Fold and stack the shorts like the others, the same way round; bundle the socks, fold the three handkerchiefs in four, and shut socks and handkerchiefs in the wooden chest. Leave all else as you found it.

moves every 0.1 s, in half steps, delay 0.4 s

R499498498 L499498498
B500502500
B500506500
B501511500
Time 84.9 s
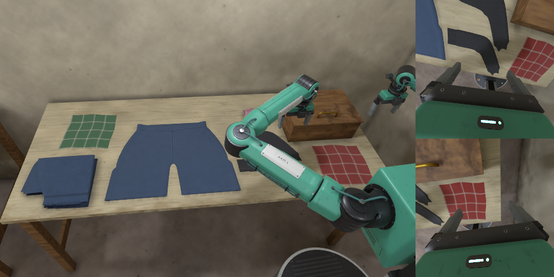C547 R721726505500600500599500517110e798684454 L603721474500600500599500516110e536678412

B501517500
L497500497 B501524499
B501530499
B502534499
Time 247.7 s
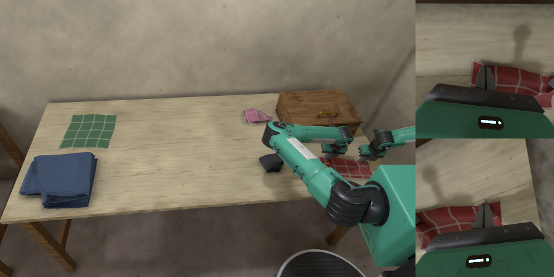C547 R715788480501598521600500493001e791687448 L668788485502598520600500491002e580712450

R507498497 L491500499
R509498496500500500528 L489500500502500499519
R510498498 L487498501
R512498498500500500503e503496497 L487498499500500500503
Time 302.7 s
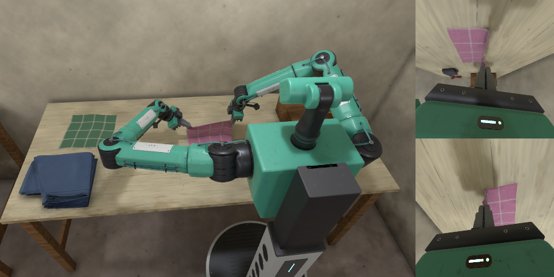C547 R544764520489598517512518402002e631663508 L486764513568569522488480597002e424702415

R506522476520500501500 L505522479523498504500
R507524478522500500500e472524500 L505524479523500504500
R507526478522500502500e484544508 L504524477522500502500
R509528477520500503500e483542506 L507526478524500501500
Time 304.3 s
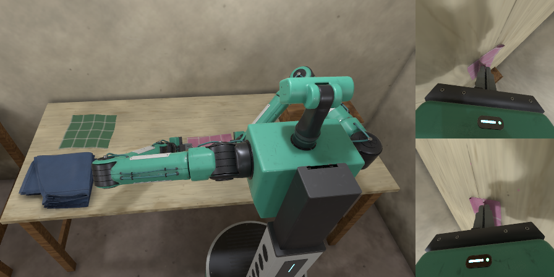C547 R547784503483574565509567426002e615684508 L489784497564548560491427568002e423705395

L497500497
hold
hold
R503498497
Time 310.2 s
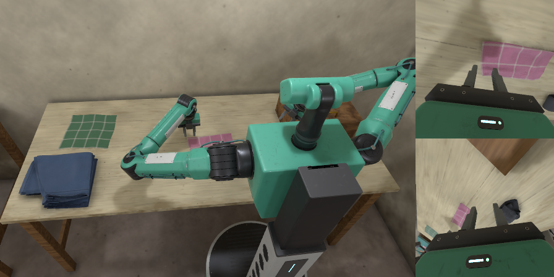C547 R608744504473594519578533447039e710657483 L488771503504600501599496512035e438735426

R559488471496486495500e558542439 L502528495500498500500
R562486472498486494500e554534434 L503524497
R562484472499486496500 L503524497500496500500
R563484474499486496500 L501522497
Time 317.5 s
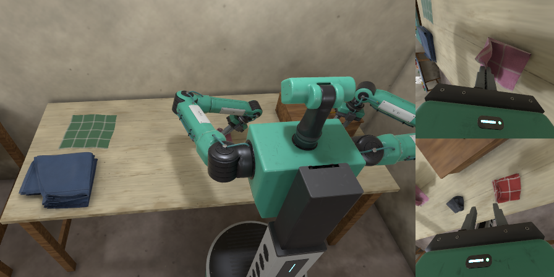C547 R661732484483599503597517482039e745690428 L530775510431571488570570512003e486704490

L515514501497500514500e563496512
L515514501498500516500e564498510
L513512499498500516500e563500508
L508510499497500514500e553502505
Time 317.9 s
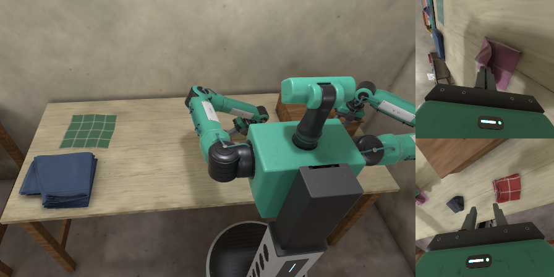C547 R661732484483598503597517483039e745689428 L536779511421559486558581510003e503702495

L504504499499500509500
hold
hold
hold
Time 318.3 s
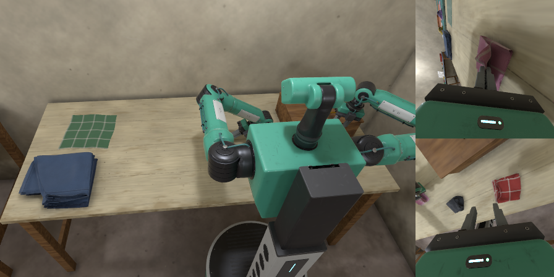C547 R661732484483598503597517482039e745690428 L539782511415550485549586509003e513702496

hold
hold
hold
L504500499e511496500
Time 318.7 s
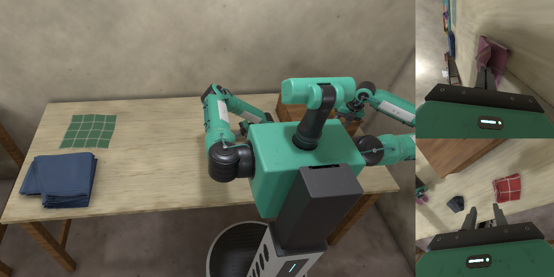C547 R661732484483598503597517482039e745690428 L539782511413547484546588508003e517702496

L508500499e520492501
L509500501e524486501
L506500500500500500510e520486501
L504498499501502497509
L502498499500500496510
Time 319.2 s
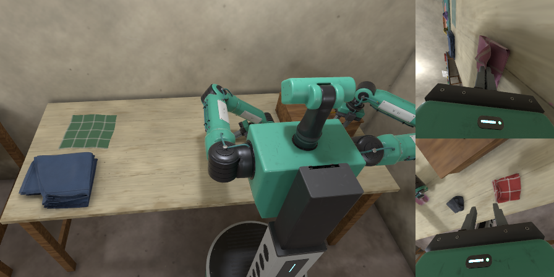C547 R661732484483598503597517482039e745689428 L540783511413547484546588508003e519701497

L502498499500500496500
L504500499502500493500
L513502499503500486500
L522506502504500477500
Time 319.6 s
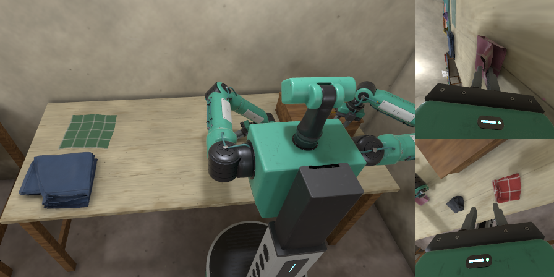C547 R661732484483598503597517482039e745689428 L541783511413547485547588508012e521699497

L531508503505500473500
L538508505505500473503
L543504505505500474500
L545500506503500475500
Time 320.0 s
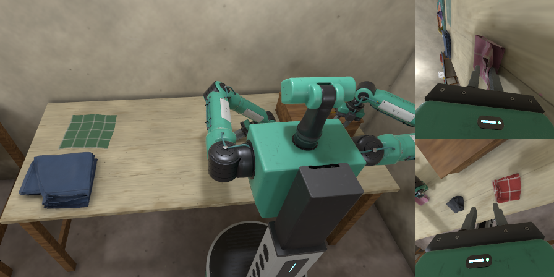C547 R661732484483598503597517483039e745689428 L543783512416553485552585509022e519698497

L541494506504500477500
L531490503504500477500
L515486501505500474500
L504480499505500473503
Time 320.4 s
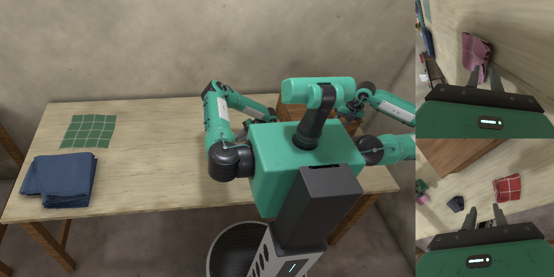C547 R661732484483598503597517483039e745689428 L551785513428569488568573512025e517697497

L496472495505500473500
L492468495505500473500
L489462494505498473500
L486456492505498473505
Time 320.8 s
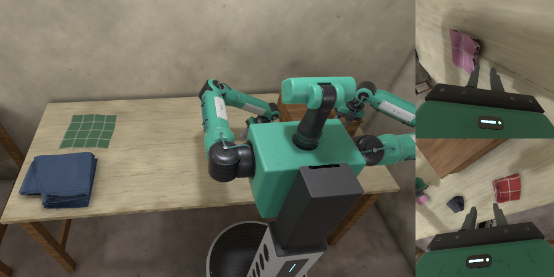C547 R661732484483598503597517482039e745689428 L558783514444582491581557514027e509694496

L483454489505500473500
L481454490505500473500
L480454488505500473500
L479456489505500474500
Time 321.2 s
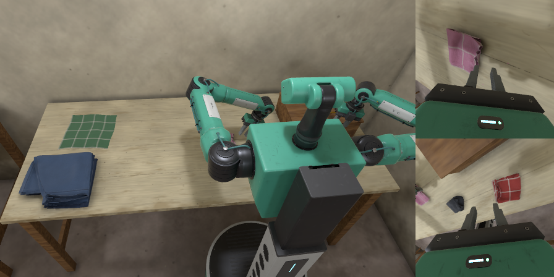C547 R661732484483598503597517483039e745689428 L557777514460591493590541516028e498690494

L474456488503500480500
L471458485501500487503
L466460483501500491500
L459460482501500491500
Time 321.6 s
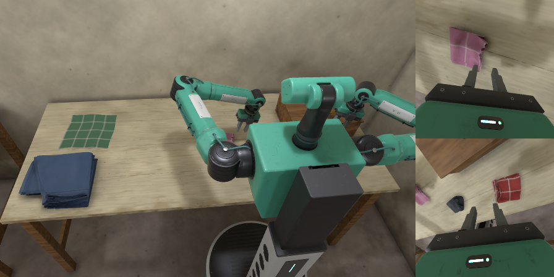C547 R661732484483598503597517483039e745689428 L554767511479598497596521517033e481686489

L452460480501500491500
L448458477501500491500e441482452
L448458475501500491500e441480447
L448460477502500493500
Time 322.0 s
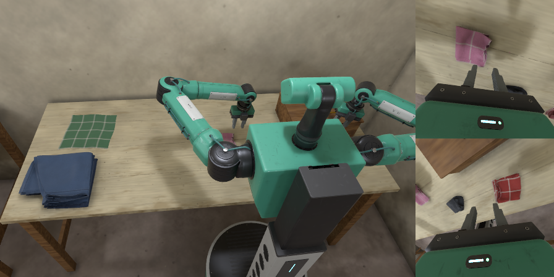C547 R661732484483598503597517482039e745690428 L547757508492600499598508517036e465681479

L466476485500500496500
hold
L499500498
hold
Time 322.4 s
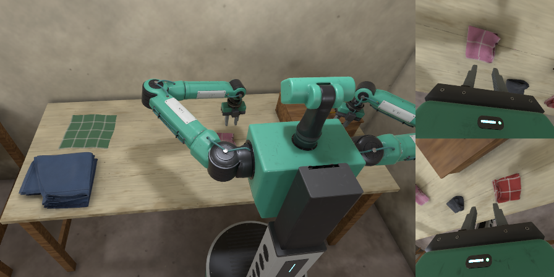C547 R661732484483598503597517483039e745690428 L536748504499600500599501517036e452678467

hold
B500503500
B499509500
B498517500
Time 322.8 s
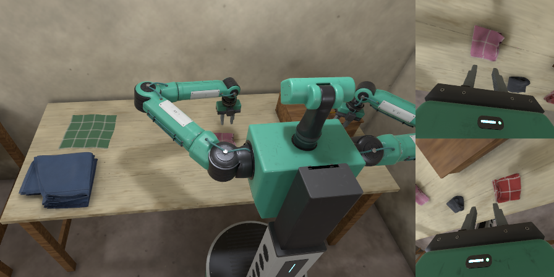C547 R661732484483598503597517482039e745690428 L534747503500600500599500517036e450678466

B498524499
B497530499
B497536499
B496542500
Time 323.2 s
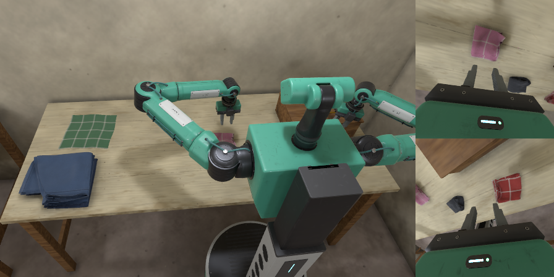C547 R660732484483598503597518482039e743690428 L533746502500600500599500517036e449678466

B496548499
B495552499
B494557499
B494561499
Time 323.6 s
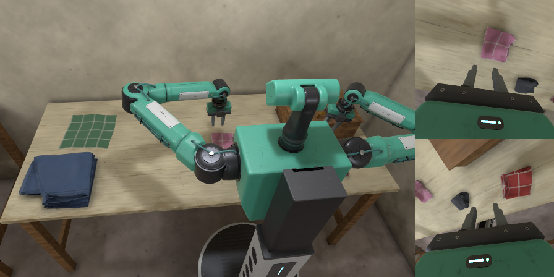C547 R645732481483598503597517482039e727689424 L518747499500600500599500517036e432678462

B494565499
B494567499
B493570499
B493572499
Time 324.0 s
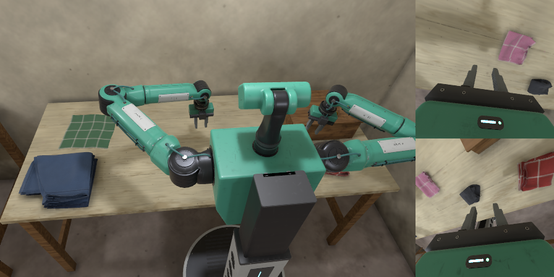C547 R623732475483598503597517482039e703689418 L495747494500600500599500517036e408678457

B493573499
B494572499
B494572499
B494571499
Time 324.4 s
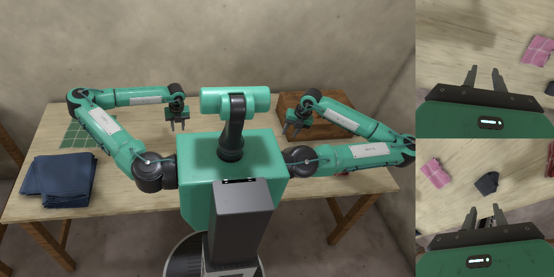C547 R594732469483598503597517482039e673690411 L467747488500600500599500516036e379678451

B493570499
B493567499
B494564499
B495560499
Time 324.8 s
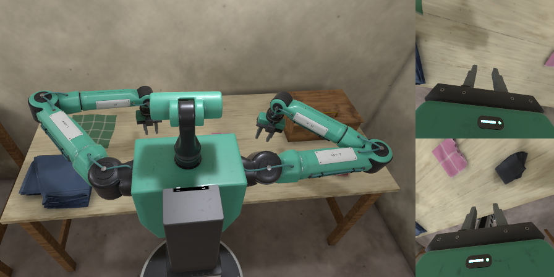C547 R563732462483599503597517481039e643690404 L436747482500600500599500516036e348678446

B495556499
B495552499
B496546499
B496541499
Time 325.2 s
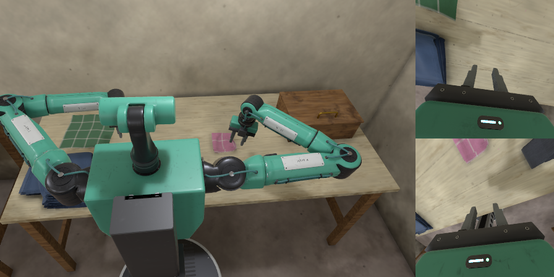C547 R535732456483599503597517481039e615690398 L408746476500600500599500516036e321678440

B497535499
B497529499
B498522500
B498515500
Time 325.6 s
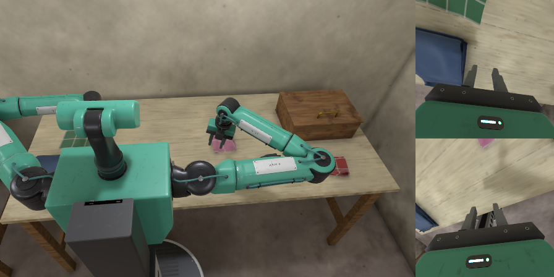C547 R516732452483599503597517481039e599690395 L389747473500600500599500515036e305678438

B499508500
hold
hold
hold
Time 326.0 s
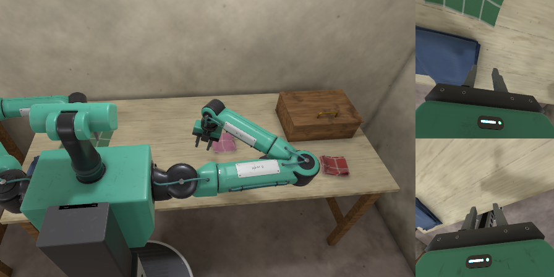C547 R502732449483599503597517481039e585690391 L375747470500600500599500515036e291678435

hold
hold
R470498505499498498500 L479498502
R441500514 L462500508500502500497
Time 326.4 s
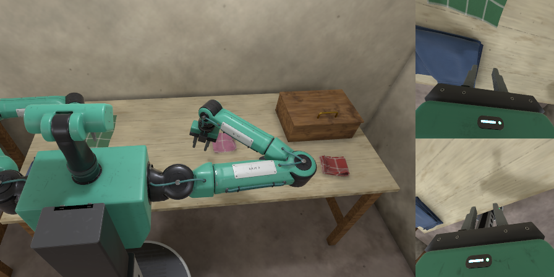C547 R502732449483598503597517481039e584690391 L375747470500600500599500515036e290678435

R427502517501496497500 L451502512
R427504517501496497500 L452502510
R432504518501496497500 L456500508
R432504518501496497497e453440591 L459502509502502499500
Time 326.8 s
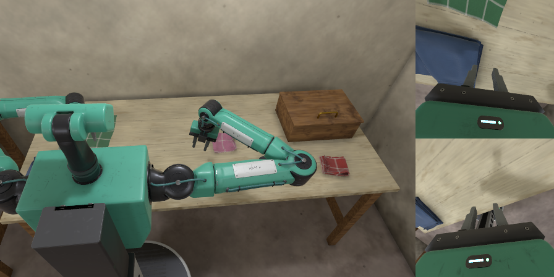C547 R500732449483599503597517481039e584687394 L373746470500600500599500515036e289678434

R432506518499496498500e448446588 L459504509
R432508519499496498500e444454583 L459504509500502500500
R434508519501496497500e441464580 L460502509
R434510519501496497500e438470577 L463504510
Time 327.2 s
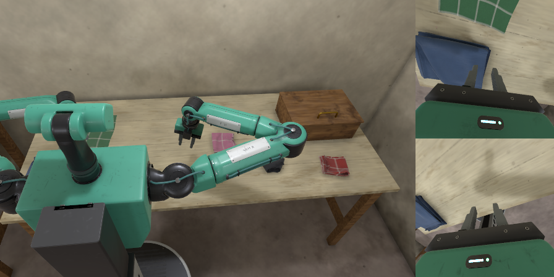C547 R485733454485599502598515484039e577674414 L363747472500600500599500514033e284679428

R434510517e434474573 L463504510501502502500
R434512519500496500500e431478567 L463506510
R434512519501496497497 L465504509500502500500
R434514519501496497500 L467504508
